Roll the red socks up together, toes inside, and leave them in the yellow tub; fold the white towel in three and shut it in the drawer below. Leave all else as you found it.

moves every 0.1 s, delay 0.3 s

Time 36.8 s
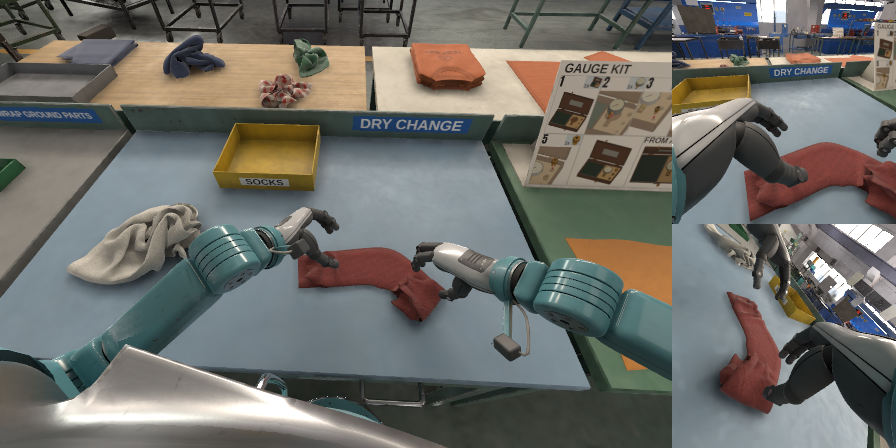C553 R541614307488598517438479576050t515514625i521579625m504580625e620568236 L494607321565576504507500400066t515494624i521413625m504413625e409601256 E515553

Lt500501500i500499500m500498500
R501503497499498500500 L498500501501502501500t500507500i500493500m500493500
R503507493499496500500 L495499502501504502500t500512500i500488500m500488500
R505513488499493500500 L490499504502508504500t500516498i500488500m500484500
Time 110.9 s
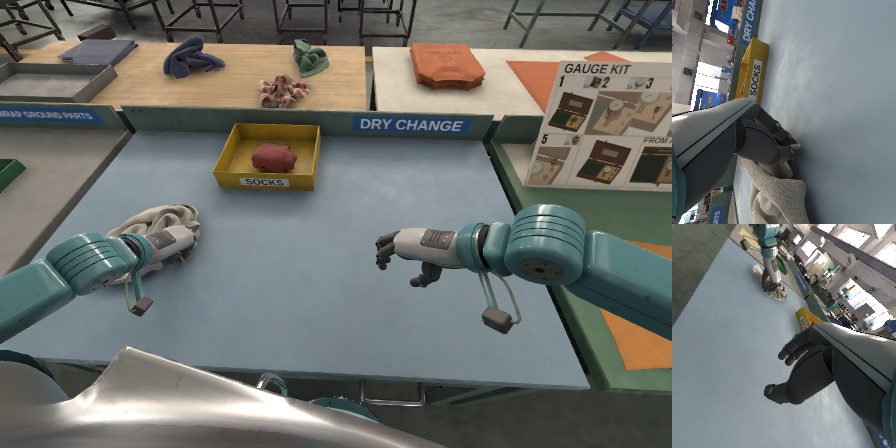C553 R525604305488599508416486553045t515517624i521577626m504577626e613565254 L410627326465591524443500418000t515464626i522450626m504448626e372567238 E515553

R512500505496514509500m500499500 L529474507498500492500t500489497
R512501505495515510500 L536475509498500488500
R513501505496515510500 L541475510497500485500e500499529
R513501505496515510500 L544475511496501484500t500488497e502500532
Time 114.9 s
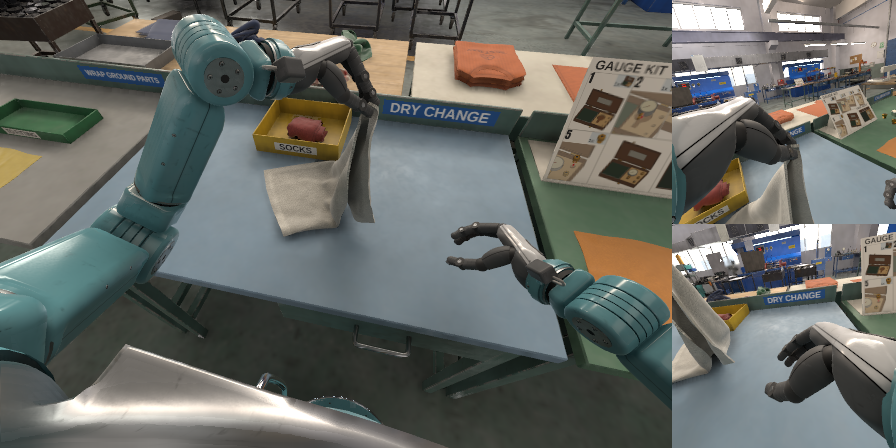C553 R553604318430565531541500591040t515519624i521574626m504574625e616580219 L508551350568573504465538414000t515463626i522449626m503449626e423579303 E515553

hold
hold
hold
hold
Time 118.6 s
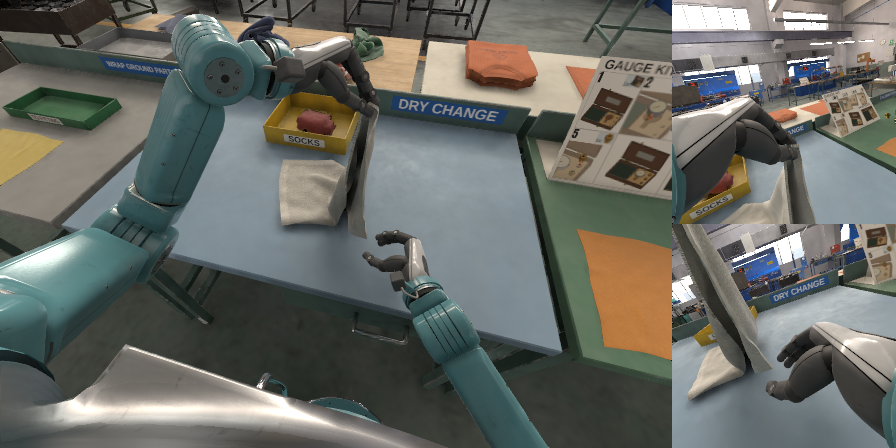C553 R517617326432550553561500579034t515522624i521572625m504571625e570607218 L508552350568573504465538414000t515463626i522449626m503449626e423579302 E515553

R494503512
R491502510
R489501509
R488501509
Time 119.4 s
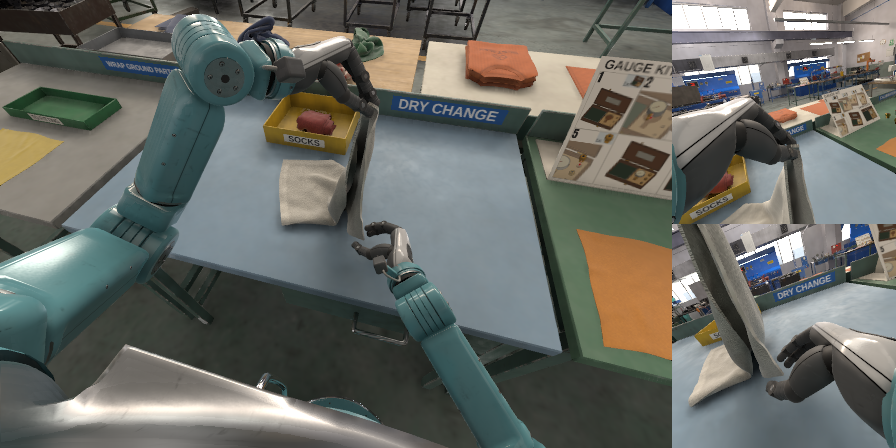C553 R511619334432550553561500579034t515522624i521572625m504571625e563607225 L508552350568573504465538414000t515463626i522449626m503449626e423579302 E515553

R498500502e499500502
Re499499500
hold
hold
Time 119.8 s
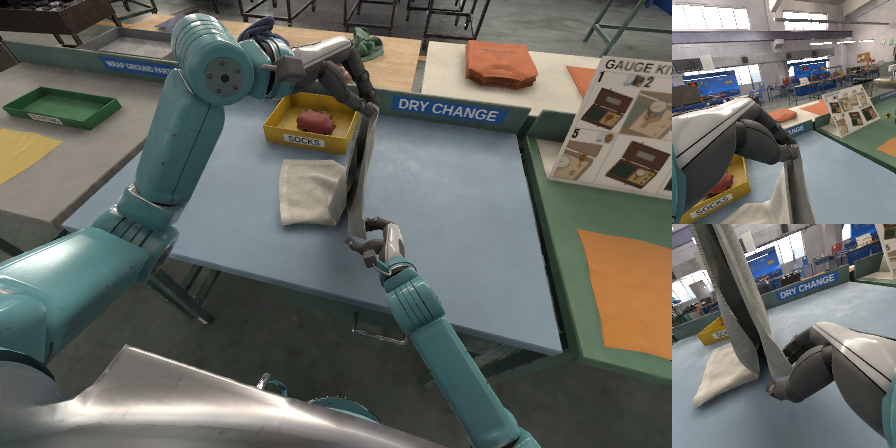C553 R508619336432550553561500579034t515522624i521572625m504571625e561607228 L508551350568573504465538414000t515463626i522449626m503449626e423579302 E515553

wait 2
Rt500503500i500495500m500495500
Rt500504500
Ri500495500m500495500
Rt500503501i500495500m500495500
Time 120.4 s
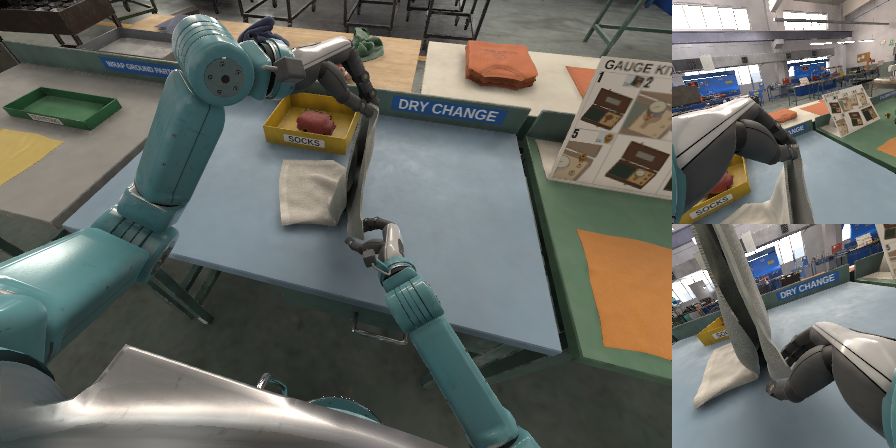C553 R508619336432550553561500579034t515522624i521571625m504571625e560607228 L508552350568573504465538414000t515463626i522449626m503449626e423579302 E515553

Rt500503500i500495500m500495500
Rt500504500i500495500m500495500
Rt500505500i500494500m500495500
Ri500494500m500495500
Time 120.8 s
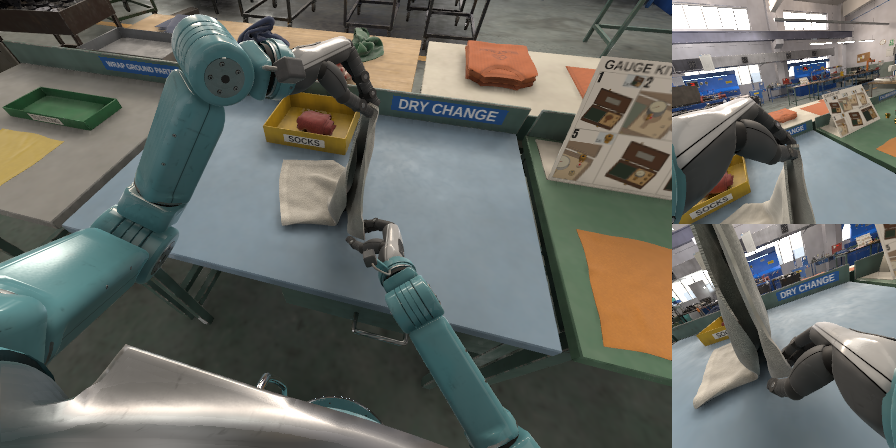C553 R508619336432550553561500579023t515526624i521564626m504564625e560607228 L508552350568573504465538414000t515463626i522449626m503449626e423579302 E515553

Rt500504500i500494500m500495500
Rt500505500i500494500m500494500
Rt500505500i500494500m500494500
Rt500505500i500494499m500494500
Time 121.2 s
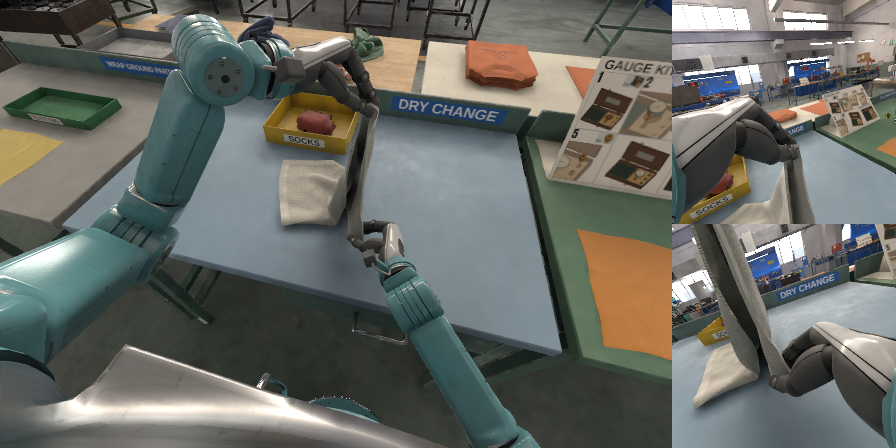C553 R508619336432550553561500579011t515531624i521558626m504558626e560607228 L508552350568573504465538414000t515463626i522449626m503449626e423579302 E515553

Rt500505500i500493499m500494500
Rt499506500m500495500
Rt499507499m500496499
Rt500507498i499495498
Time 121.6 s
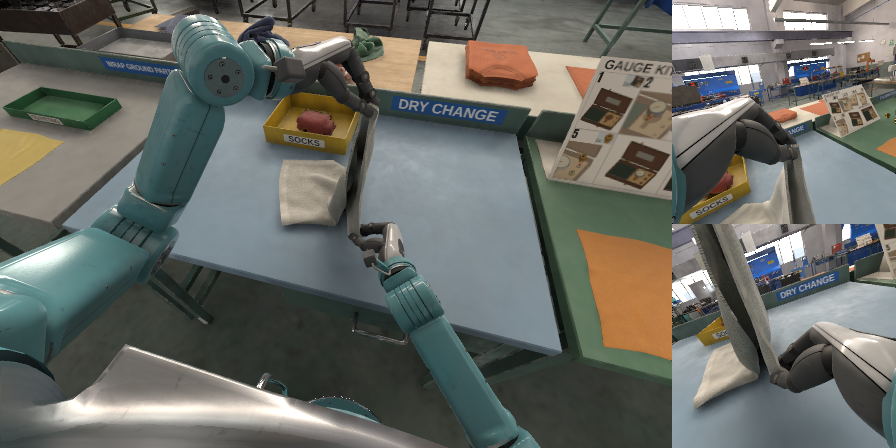C553 R508619336432550553561500579001t516536625i521552626m504551626e560607228 L508552350568573504465538414000t515463626i522449626m503449626e423579302 E515553

Rt500511496i499492497m500495497
Rt501515495i499490496m501494497
hold
hold
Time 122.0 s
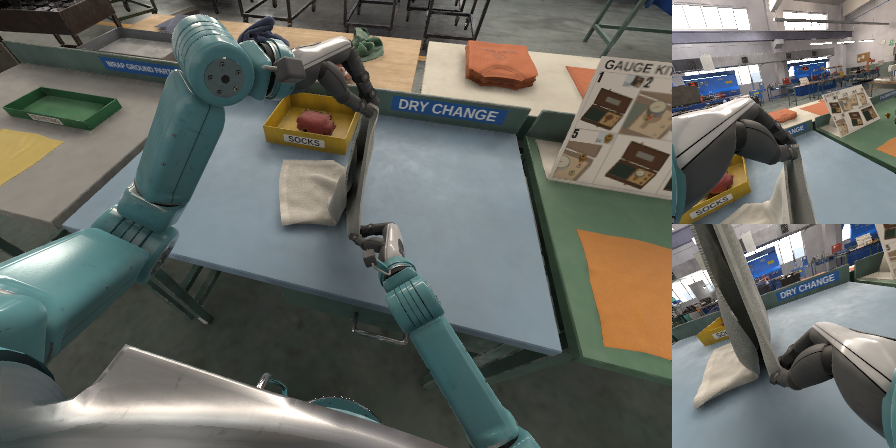C553 R508619336432550553561500579000t515536626i521550625m504549626e560607228 L508552350568573504465538414000t515463626i522449626m503449626e423579302 E515553

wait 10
R503494501500500499500 L500495502
R507487503500499497500 L500490505500500499500
R513477507500498494500 L500482510
R517470509499498492500e528491526 L499476513499500498500
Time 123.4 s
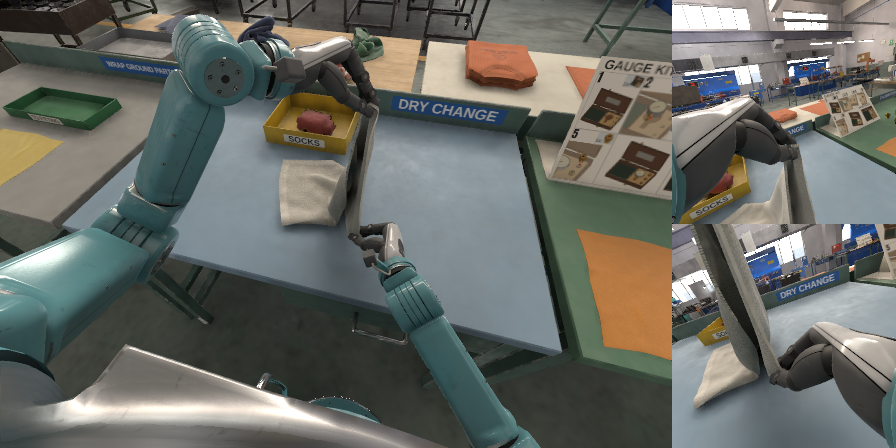C553 R508619336432550553561500579000t516535626i522549625m505548626e560607228 L508552350568573504465538414000t515463626i522449626m503449626e423579302 E515553

R521464511499498491500e536486532 L499471515499499498500
R522463511499497490500e532483532 L499470516499499498500
R522462511499497490500e521484527 L498471515499500497500
R522462511499497490500e515485525 L497472514
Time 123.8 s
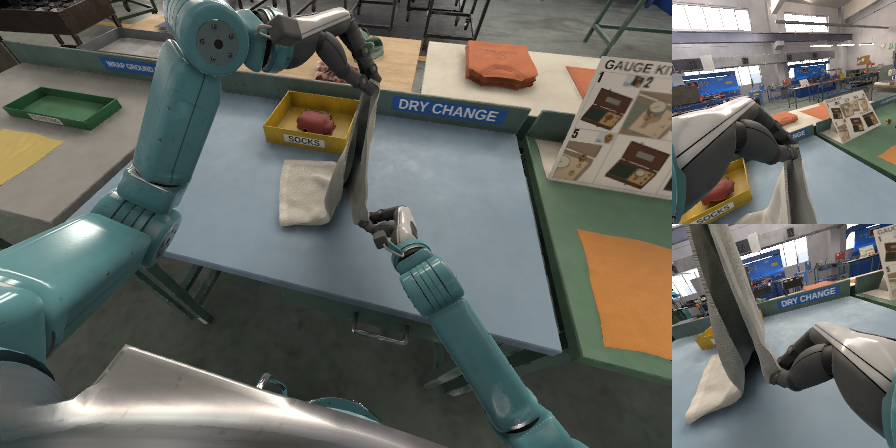C553 R514608339436557551559495580000t516535626i522549625m505548626e567605234 L508543354570572503465538414000t515463626i522449626m503449626e425575306 E515553

R522462511499497490500e516483525 L497473514500499498500
R523462510499497490500e518479526 L497474515500499498500
R523461510500497491500e518477526 L497476515499499497500
R522461510500497491500e517475525 L497477514
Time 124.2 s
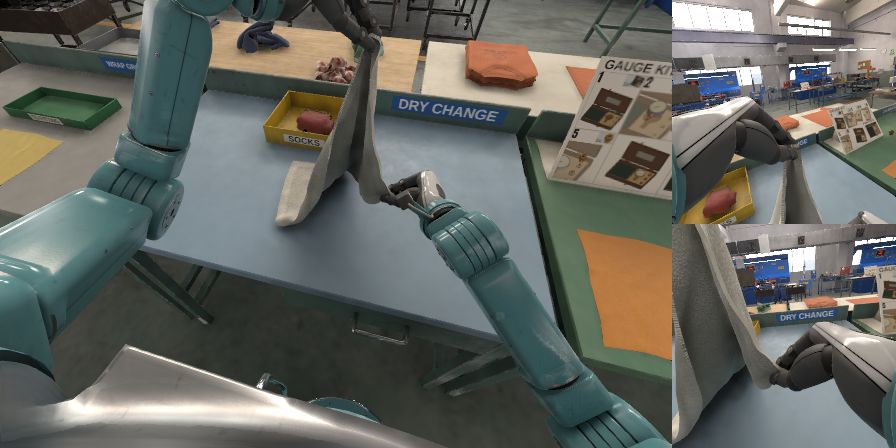C553 R524593344443566548554487583000t516535625i522549625m505548626e577598246 L507531360572570503467538414000t515463626i522449626m503449626e428566312 E515553

R522462511499498491500e515474524 L497478513500500498500
R522462511499498491500e514472524 L497478513500500498500
R521462510499498492500e513471522 L496480513499499498500
R521461510499498492500 L497481513499499498500
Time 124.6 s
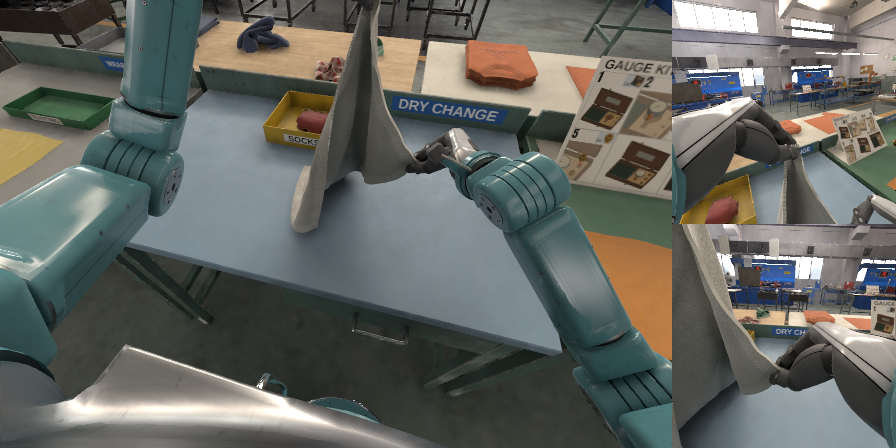C553 R533577348450574545549480585000t516535625i522549625m505548626e585589257 L506520366574567503469538413000t515463626i522449626m503449626e431558316 E515553

R520461510499497491500 L497481512500499498500
R520461510500497491500 L497482512500500498500
R520461510500498492500 L497483512500500498500
R519460511500498492500 L498484511499499497500
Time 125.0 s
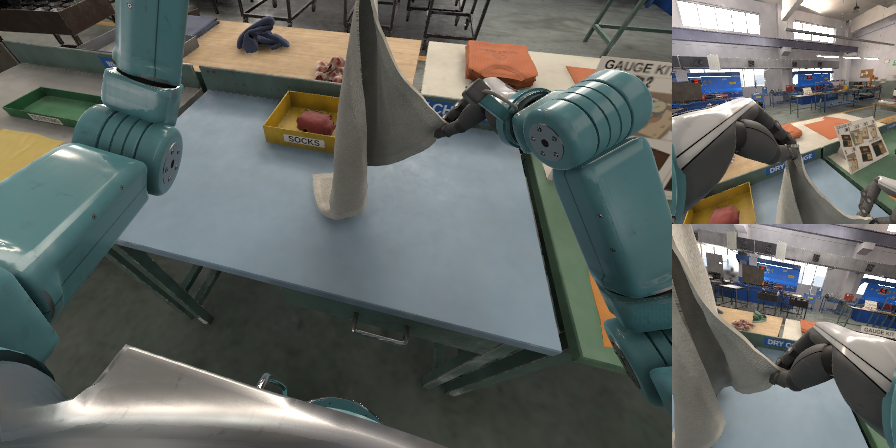C553 R543561352459580543543476587000t516535625i522549625m505548626e590577267 L505512372576565502470538412000t515463626i522449626m503449626e433551318 E515553

R518460511499498491500 L499484511
R517460511499498491500 L500485511500500498500
R517460511500498492500 L500486511500500498500
R518462513500497491500 L501489512499499498500
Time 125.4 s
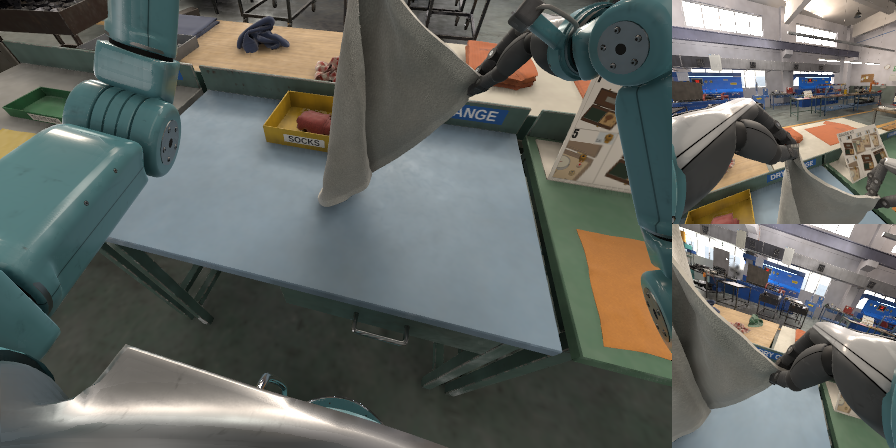C553 R551544357467585541537471589000t516535625i522549625m505548626e593563274 L504505377578563502472538412000t515463626i522449626m503449626e435545320 E515553

R521465515499497489500 L503497514499499497500
R523468518499496487500 L504507516499499497500
R524473522499496485500 L506516519499499497500
R524476524499495483500 L509521520499499496500
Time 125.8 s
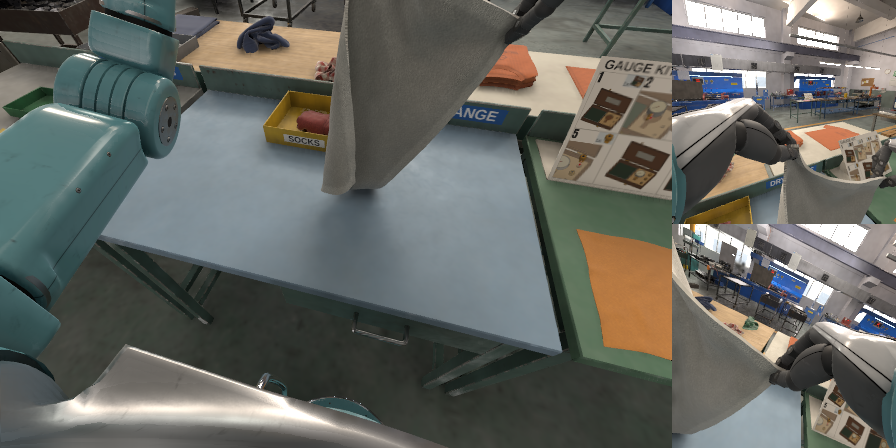C553 R559528362478589539529468590000t516535625i522549625m505548626e593548280 L504500382580560502473538411000t515463626i522449626m503449626e437538321 E515553

R523478524500496483500 L511522519499499496500
R521481523500496484500 L511519517499499496500
R515486518500497488500 L509514513499500497500
R510491512500498492500 L505510509
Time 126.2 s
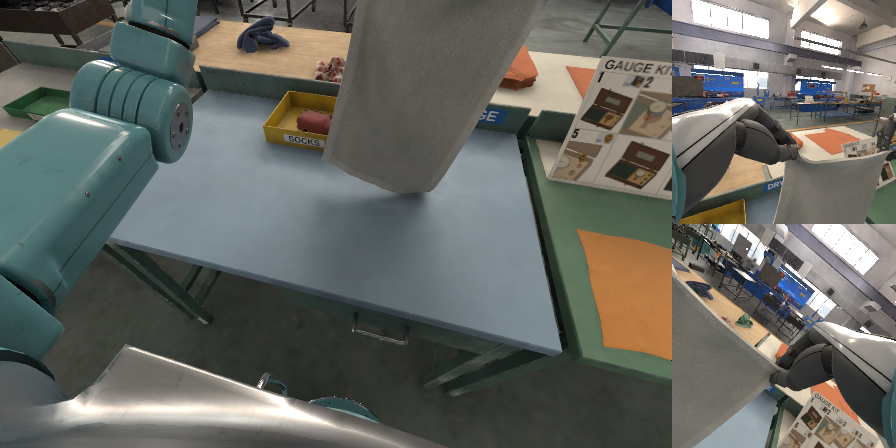C553 R570517371496593536515465592000t516536625i522549625m505548626e591532282 L507506390583556501476538411000t515463626i522449626m503449626e440540320 E515553

R505496506500499496500 L502504505
hold
hold
L500500499
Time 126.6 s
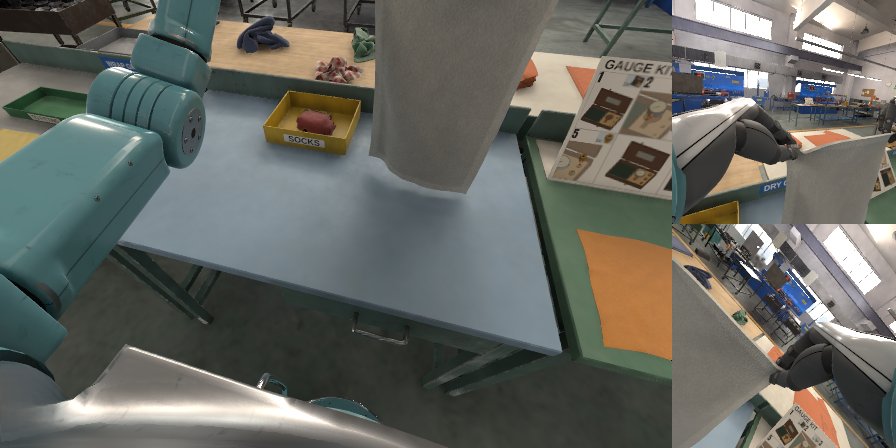C553 R576511378509593536506464593000t516536625i522549625m505548626e586521284 L510512395585553501477537410000t515463626i522449626m503449626e444541320 E515553

hold
hold
L500500500
hold
